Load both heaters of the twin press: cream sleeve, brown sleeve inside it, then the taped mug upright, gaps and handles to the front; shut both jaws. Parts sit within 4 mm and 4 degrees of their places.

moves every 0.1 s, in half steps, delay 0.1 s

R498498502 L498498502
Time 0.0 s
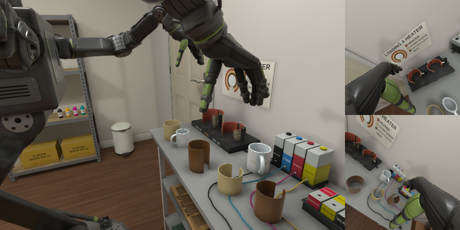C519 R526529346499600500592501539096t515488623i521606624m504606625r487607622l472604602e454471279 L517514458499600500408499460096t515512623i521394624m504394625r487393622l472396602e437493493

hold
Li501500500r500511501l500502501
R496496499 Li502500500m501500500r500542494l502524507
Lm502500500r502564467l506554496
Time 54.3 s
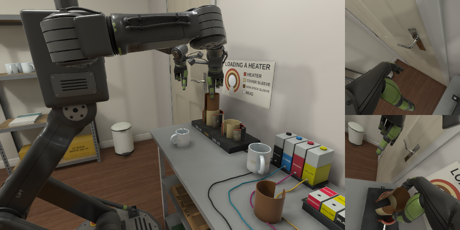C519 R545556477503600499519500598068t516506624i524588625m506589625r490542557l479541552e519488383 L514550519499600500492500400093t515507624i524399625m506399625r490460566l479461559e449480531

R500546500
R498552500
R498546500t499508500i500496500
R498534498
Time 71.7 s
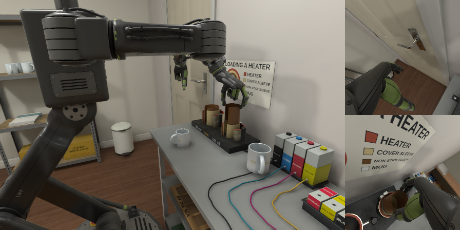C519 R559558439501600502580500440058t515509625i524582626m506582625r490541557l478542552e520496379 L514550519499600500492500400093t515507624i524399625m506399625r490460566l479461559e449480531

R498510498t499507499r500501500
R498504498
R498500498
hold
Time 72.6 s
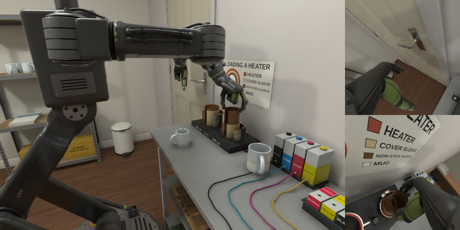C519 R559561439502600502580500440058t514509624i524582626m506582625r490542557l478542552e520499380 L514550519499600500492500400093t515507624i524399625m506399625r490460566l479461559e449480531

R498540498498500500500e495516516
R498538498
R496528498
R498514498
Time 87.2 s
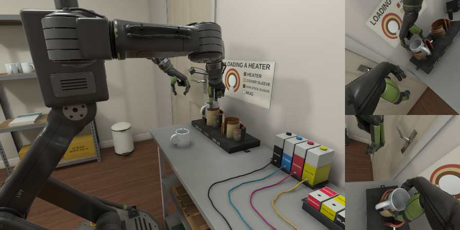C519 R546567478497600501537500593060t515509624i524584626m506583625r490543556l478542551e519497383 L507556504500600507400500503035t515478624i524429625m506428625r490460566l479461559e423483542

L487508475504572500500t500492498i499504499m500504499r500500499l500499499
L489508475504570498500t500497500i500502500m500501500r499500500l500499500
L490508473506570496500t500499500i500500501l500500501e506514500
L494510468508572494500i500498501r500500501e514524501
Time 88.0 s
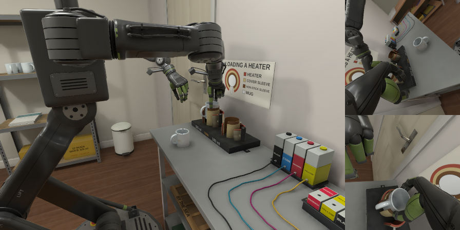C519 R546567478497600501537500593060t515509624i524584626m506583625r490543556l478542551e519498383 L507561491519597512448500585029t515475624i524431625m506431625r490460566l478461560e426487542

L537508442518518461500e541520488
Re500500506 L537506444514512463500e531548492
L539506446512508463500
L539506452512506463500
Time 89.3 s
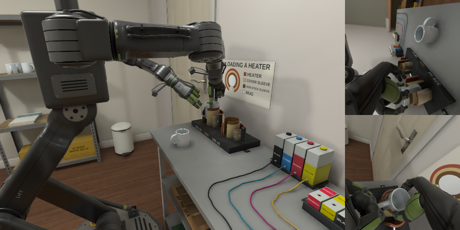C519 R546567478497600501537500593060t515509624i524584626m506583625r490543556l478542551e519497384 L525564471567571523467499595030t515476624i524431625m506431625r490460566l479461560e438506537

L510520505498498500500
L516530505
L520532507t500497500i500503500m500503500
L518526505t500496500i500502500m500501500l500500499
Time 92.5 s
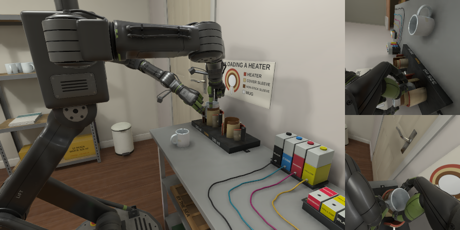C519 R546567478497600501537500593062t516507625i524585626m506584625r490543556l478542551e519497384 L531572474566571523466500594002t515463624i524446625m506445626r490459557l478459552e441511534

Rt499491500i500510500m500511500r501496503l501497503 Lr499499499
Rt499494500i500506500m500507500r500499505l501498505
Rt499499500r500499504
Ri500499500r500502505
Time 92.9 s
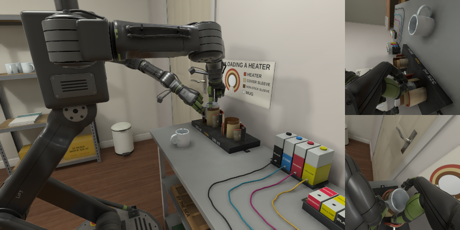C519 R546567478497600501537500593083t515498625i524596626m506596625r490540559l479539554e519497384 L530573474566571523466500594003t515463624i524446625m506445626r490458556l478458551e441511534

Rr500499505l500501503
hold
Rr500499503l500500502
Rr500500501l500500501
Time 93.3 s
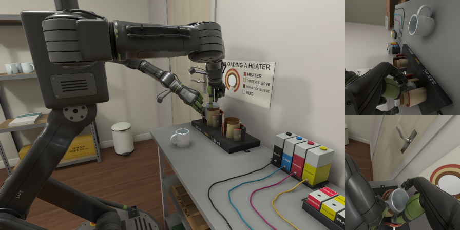C519 R546567478497600501537500593082t515498625i524595626m506596625r490540565l478540558e519497384 L530573474566571523466500594003t515463624i524446625m506445626r490458556l478458551e441511534

R498494498 L498500498
R498486498l501500501 L496506498
R498472498 L496512496
R498456496 L496518496
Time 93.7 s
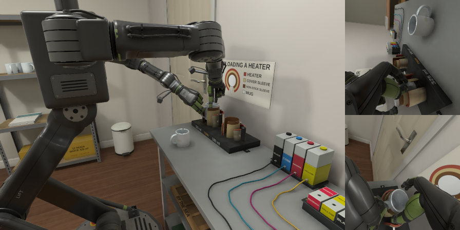C519 R546566478497600501537500593082t515498625i524595626m506596625r490540566l478540559e519497383 L530573474566571523466500594003t515463624i524446625m506445626r490458556l478458551e441512534

R498454496 L496518496
R498466496 L496514496
R498480498 L498510496
L498508498
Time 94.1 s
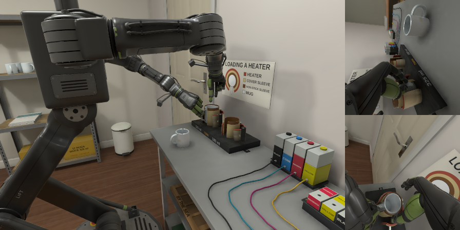C519 R546558478497600501537500593082t515498625i524595626m506596625r490540566l479540559e520492382 L530578473566571523466500594003t515463624i524446625m506445626r490458556l478458551e441515534

L498506498
hold
hold
hold
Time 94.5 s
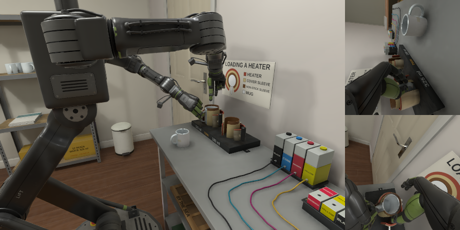C519 R546557478497600501537500593082t515498625i524595626m506596625r490540566l479540559e520492382 L530579473566571523466500594003t515463624i524446626m506445626r490458556l478458551e441516533

Lt501492498i499504499m500504498
Lt500499500i500501500m500501500
Lt500502500i500498500m500498500
Lt500504500i500496500m500496500
Lt500510499i501486500m500488499r500501502l500501501
Lt500515499i500483499m500484499r501503503l501503503
Lt500510500i500488500m500488500r500501506l501502505
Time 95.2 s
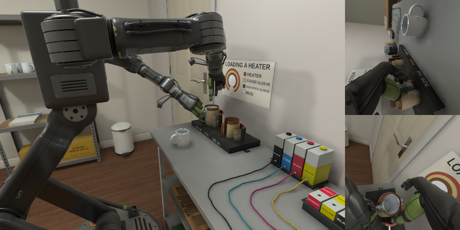C519 R546557478497600501537500593082t515498625i524595626m506596625r490540566l479540559e520492382 L530579473566571523467500594018t515470624i524437626m506437626r490458557l478459551e441516533

Lr500501504
Lm500499500r500500503l500500502
Lr500500502l500500502
Lr500500502
Lr500500502
Lr500500502l500500502
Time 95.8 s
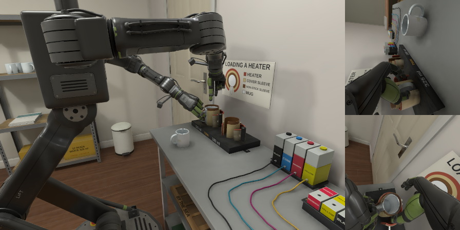C519 R546557478497600501537500593082t515498625i524595626m506596625r490540566l479540559e520492382 L530579473566571523466500594035t515478624i524428626m506428625r490460564l478461557e441516533

Lr500500502
Lr500500502
L496494498l501500501
L490488495
R494498492500498500500 L478476493
R485500485500496500500 L466464492
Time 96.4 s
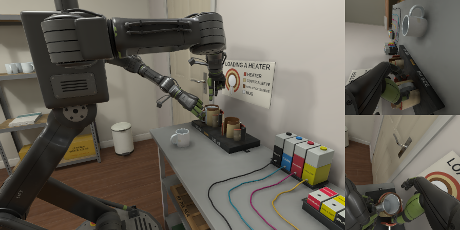C519 R546557478497600501537500593082t515498625i524595626m506596625r490540566l479540559e520492382 L529578473566571523466500594035t515478624i524428626m506428625r490460566l479461559e440516534

R472506470500494500500t500504500i500496500m501495500 L457462513t500496499i500503499m500502499
R455514451500490500500 L453470545t501490498i499506499m500505499r500500498l500500499
R440520436498486498500i500496500e510486436 L454480569t500496499i500503499m500502499r500500499l499500500
R428524426498482498500t500499500i500501500m500499500e508486432 L457484580t501490498i499505499m500505499r500499498l500500498
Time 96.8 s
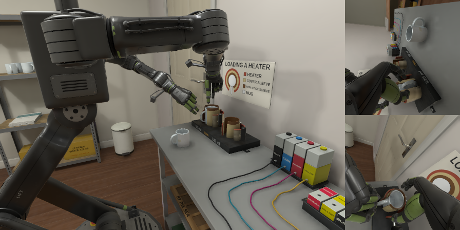C519 R540559472497600501532500595076t515501625i524592626m507592625r490540566l479540559e521491375 L521572477566571523466500594029t515474624i524431625m506430625r490460566l479461559e431511538

R423524419500482500500t500509500i500496500m500495499r500500499l500500499e506496430 L461488576t499504502i500498501m500499501r500500501l500500501
R423528417500482500500t500502500i500499500m500499500r499500500l500499500e500502426 L468492564t499505501
R423528417498480500500t500511500i500495500m500494500r500500499l500500499 L477494549
R425530421498482500500t500497500i500501500m500502501r500500501l500500501 L484496531t500503500
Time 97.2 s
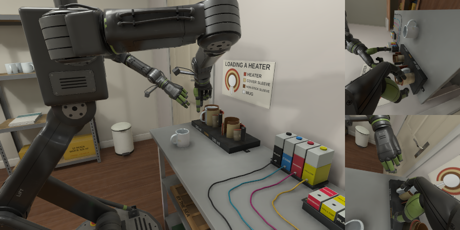C519 R526564457498600500521500598069t515505625i524590626m507589625r490540566l479540559e523489359 L513569492567571523466501594023t516471624i523433625m506432625r490460565l478461559e418500543

R432524430500484498500m500502500l500500501 L493492516
R438528434498484500500
R453526449498488500500
R470522470498492500500 L498498498
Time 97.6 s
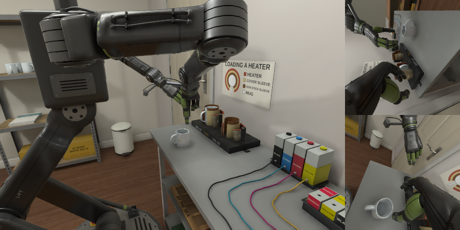C519 R511570441500600500508500600070t515505625i524590626m507589625r490540566l479539560e521493346 L510568498567571523466501594030t515476624i523431626m506431625r490460566l478461560e415497544

R485514485
hold
hold
hold
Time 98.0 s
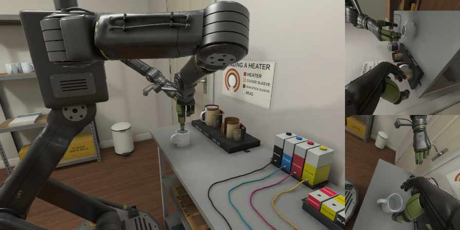C519 R505574435500600499503501600072t515503625i524590626m507590625r490540567l479539560e521496343 L510568498566571523466501594030t515476624i523431626m506431625r490460566l478461560e415497544

R498498498
hold
L500498496
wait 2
L498498498
hold
R500500498
R500510496502500500500
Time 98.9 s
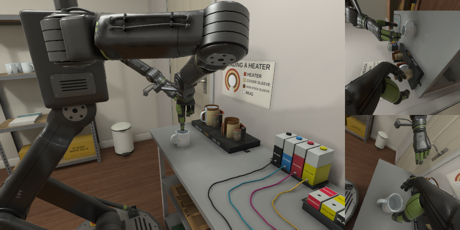C519 R505574435499600499503501600072t515503625i524590626m507590625r490540567l479539560e521496343 L510569498566571523466501594030t515476624i523431626m506431625r490460566l478461560e415497543

R498520496e500510500
R500530496502500498500
R500536498t500502500i500496500m500496500
R498534498502500500500
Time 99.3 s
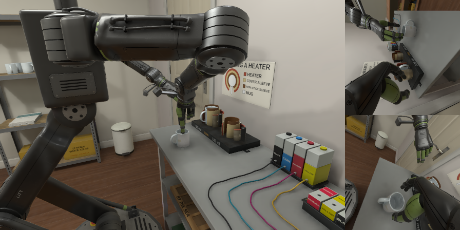C519 R505579435500600500503500600072t515503625i524590626m507590625r490540567l479539560e521498343 L510568498566571523466501594030t515476624i523431626m506431625r490460566l478461560e415497543

R498524498
R498510498t500502500
Rt500500499m500499500r500500499
R500498498t500506500i500497500m500496500r500500498l500500499
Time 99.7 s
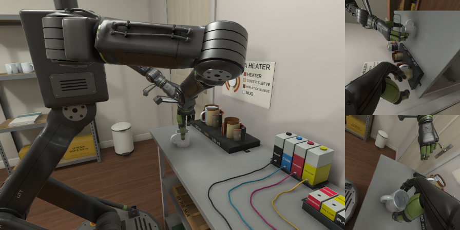C519 R505584435500600500503500600066t515505625i524586626m507586625r490540567l479539560e520503343 L510569498566571523466501594030t515476624i523431626m506431625r490460566l478461560e415497543

Rt500503500i500496500m500495500r500500499l501500500
Rt500505500m500495500
Rt500504500i500496500m500495500r500500501
Ri500496500m500495500
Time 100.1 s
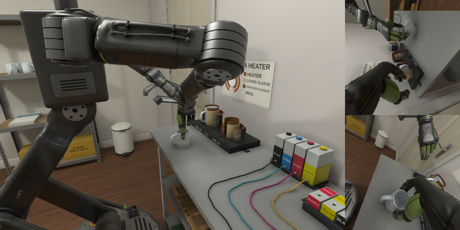C519 R505584435500600501503500600058t515509625i524583626m507582625r490540565l479539559e520503343 L510569498566571523466501594030t515476624i523431626m506431625r490460566l478461560e415497543

Rt500504500i500496500m500495500
Rt500499500i500495500m500501500
Rt500501500i500499500m500499500
Rt500509499i500497499m500496499r500500499l500500499
Rt501517498i499494499m499492498r500500497l500500497
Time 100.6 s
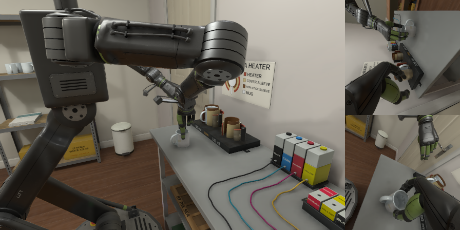C519 R505584435500600500503500600054t515510625i524579626m507579625r490540566l479539560e520503343 L510569498566571523466501594030t515476624i523431626m506431625r490460566l478461560e415497543

Rt501520498i499491499m499491498
Ri499491499m500491498r500500497
Rt501520497i499489498m500489497r500500497l501500497
Rt501519497m500489498
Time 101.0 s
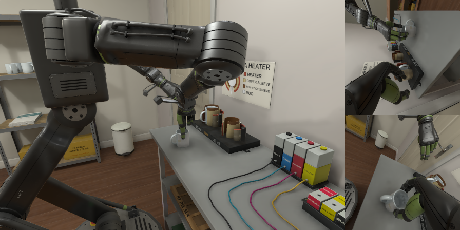C519 R505585435500600500503500600050t515513625i523579625m506578625r490540563l479539557e520503343 L510569498566571523466501594030t515476624i523431626m506431625r490460566l478461560e415497543

Ri499489499r500500497
Rt501520497r500500497l500500498
R498496498
R498488498
R498474498r500501498l500501498
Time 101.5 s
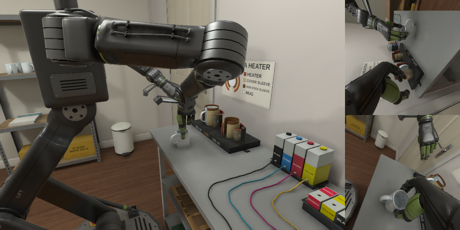C519 R505584435500600500503500600050t515513625i523578626m506577625r490540559l479539553e520503343 L510569498566571523466501594030t515476624i523431626m506431625r490460566l478461560e415497543

R498450500
R498428500
R502414498r499501499l500501499e500430494
R508410498
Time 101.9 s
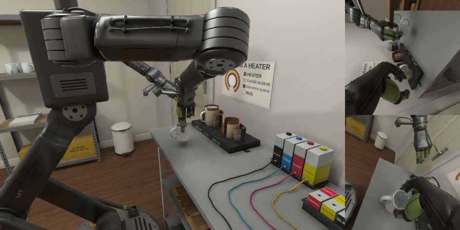C519 R506575435500600501503499600050t515513625i523578626m506577625r491540557l479540552e520496342 L510569498566571523466501594030t515476624i523431626m506431625r490460566l478461560e415497543

R530416502
R554430503t500520497r500502499l500501500
R580452507500498500500
R598476508
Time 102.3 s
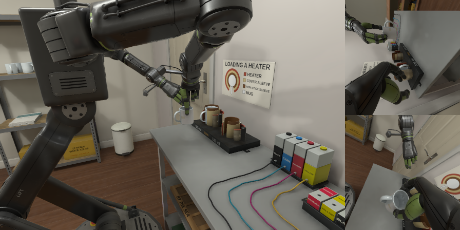C519 R512557435500600500503500600050t515513625i523578626m506577625r490541556l478541551e519482340 L510569498566571523466501594030t515476624i523431626m506431625r490460566l478461560e415497543

R606490508
R606496508502498500500
R604498506
R600498506500498498500
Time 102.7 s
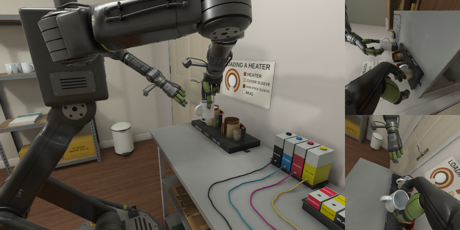C519 R535554438499600501502499600050t515513624i523578626m506577626r490543556l478542551e520485342 L510569498566571523466501594030t515476624i523431626m506431625r490460566l478461560e415497543

R590500505500498498500
R576502506e508524541
R552506503e506516534
R530506500e505510524
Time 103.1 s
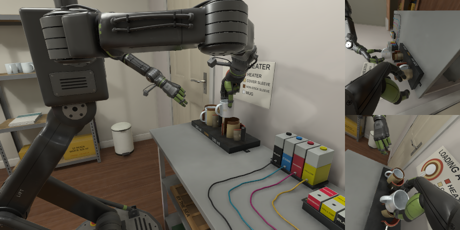C519 R553555439499600501500499600050t515513624i523578626m506577626r490543556l478542551e522493350 L510569498566571523466501594030t515476624i523431626m506431625r490460566l478461560e415497543

hold
R500498498
hold
hold
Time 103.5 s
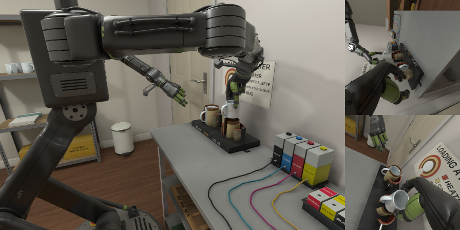C519 R559556440500600501500499600050t515513624i523578626m506577626r490543556l478542551e522494353 L510568498566571523466501594030t515476624i523431626m506431625r490460566l478461560e415497544

R502502498
R504508498
R504510500500498502500
R504512500
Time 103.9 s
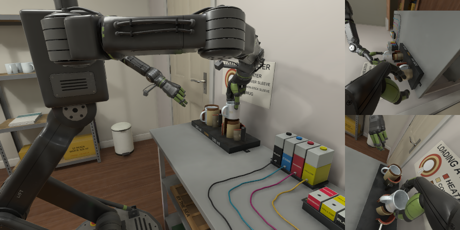C519 R560558440500600501500499600050t515513624i523578626m506577626r490543556l478542551e522495353 L510569498566571523466501594030t515476624i523431626m506431625r490460566l478461560e415497543

R502514498
R498514498
R498512498
R498514498
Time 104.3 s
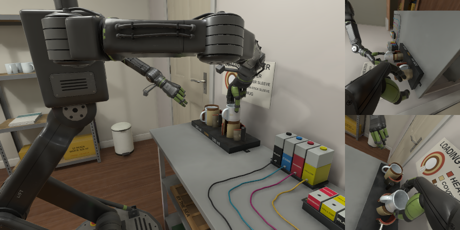C519 R560561440499600501499499600050t515512624i523578626m506577625r490543556l478542551e522497355 L510568498566571523466501594030t515476624i523431626m506431625r490460566l478461560e415497543

R500512498
hold
hold
R498496498
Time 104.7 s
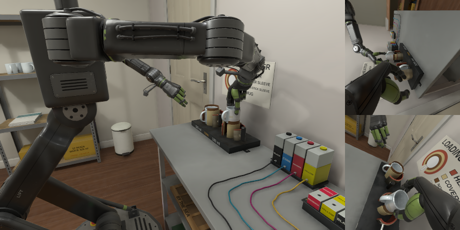C519 R560563440499600501499499600050t515512624i523578626m506577626r490543556l478542551e522498355 L510569498566571523466501594030t515476624i523431626m506431625r490460566l478461560e415497543

R498498498 L498498496
R496504498500502496500 L503498488
R496514498500502494500 L510496475
R496524498502502494500 L519496453
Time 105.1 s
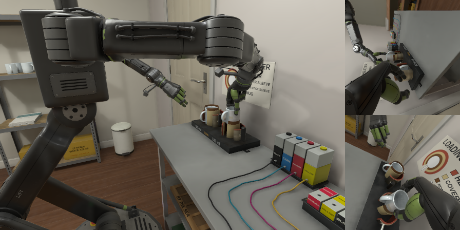C519 R560564440501600500500500600050t515512624i523578626m506577626r490543556l478542551e522498354 L511569496566571523466501594030t515476624i523431626m506431625r490460566l478461560e415498543

R496532498502500494500 L528498434
R498526498 L537498416502500498500
R500516498 L544496402
R500506498 L544494398500500498500
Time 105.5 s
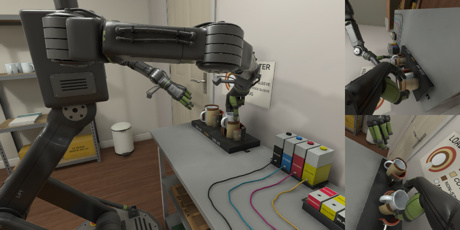C519 R560570440504600501500499600050t515512624i523578626m506577626r490543556l478542551e522502354 L517569484566571524466500594030t515476624i523431626m506431625r490460566l478461560e425506541

L544494398e587540457
L542496400500498496500e587536449
L542496398
L542496400
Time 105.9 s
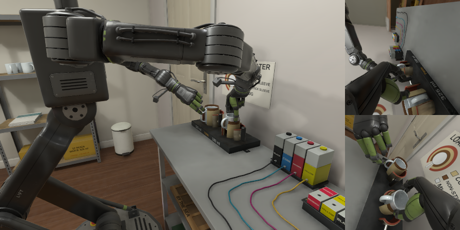C519 R560571440504600501500499600050t515512624i523578626m506577626r490543556l478542551e522502354 L528568459567570525466500594030t515476624i523431626m506431625r490460566l478461560e444515532

L542496402
L537496412
R498496500 L530496426500500498500
L521496449
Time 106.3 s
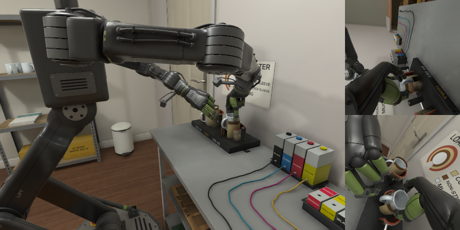C519 R560571440504600501500498600050t515512624i523578626m506577626r490543556l478542551e522502354 L537568439568569525466500594030t515476624i523431626m506431625r490460566l478461560e460521517

L512496471
L503498486
hold
hold
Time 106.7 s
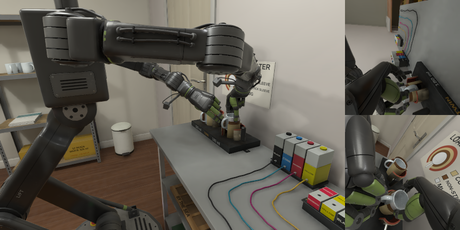C519 R560571440504600502500498600050t515512624i523578626m506577626r490543556l478542551e522502354 L540568433568569525466500594030t515476624i523431626m506431625r490460566l478461560e466522510

hold
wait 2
R498496502 L498498504
R498496504t502520497m500490497
hold
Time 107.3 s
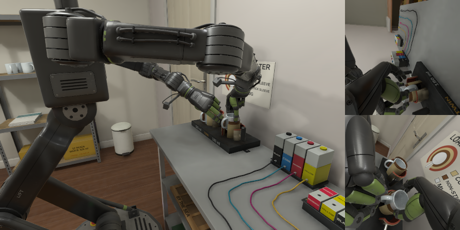C519 R560571440503600502500498600050t515512624i523578626m506577626r490543556l478542551e522502354 L540568434568569525466500594030t515476624i523431626m506431625r490460566l478461560e465523510

hold
hold
L506506504500502498500
L514514507
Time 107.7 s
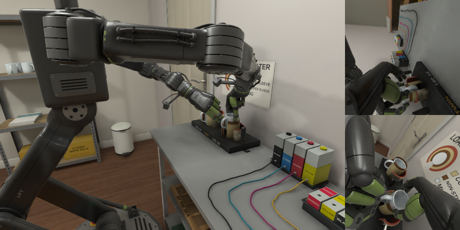C519 R560571440504600501500499600050t516512625i523578626m506576625r490543556l478542551e522502354 L540568434568569525466500594030t515476624i523431626m506431625r490460566l478461560e465522511

Rt499521497 L521522511500502500500
L525524512t500496500i500503500m500503500
L521520509i500504499m500502499l501500499
L514514505t500497500i500503500m500503500l501500500
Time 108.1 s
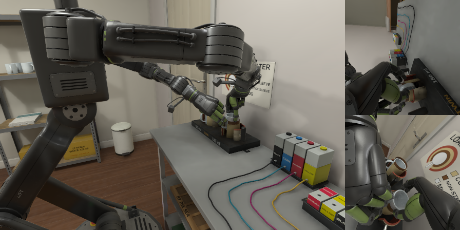C519 R560571440503600501500499600050t516512625i523578626m506576625r490543556l478542551e522502354 L545573436569569524467500594027t515474624i523432626m506432625r490460566l478461560e465523510

L506506502t500495499i500504499m500503499r500500499l500500499
L500502502t500501500i501500500m500499500r499500500l500500501
Lt500501500i500499500m500500501
Lt500498501i500504501m500504501r500500501
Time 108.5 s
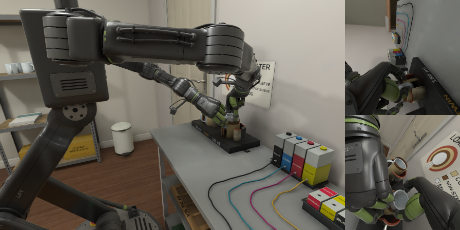C519 R560571440503600501500499600050t516512625i523578626m506577625r490543556l478542551e522502354 L547575436569569524467500594020t515471624i523436625m506435625r490460566l479461559e466524509

Li500504500m500505500
Lt500496500i500506499m500506499
Lt500495500i500507500m500506500
Lt500495500i500505500m500505500l500500499
